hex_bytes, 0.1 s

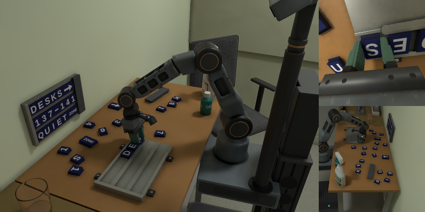R -93 660 897, 18 98 -8, -37 -1 -93, 33. Base. Camera 690, 0 49 87, 100 0 0

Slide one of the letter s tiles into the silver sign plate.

7FE80E80D800800800BE9800800800
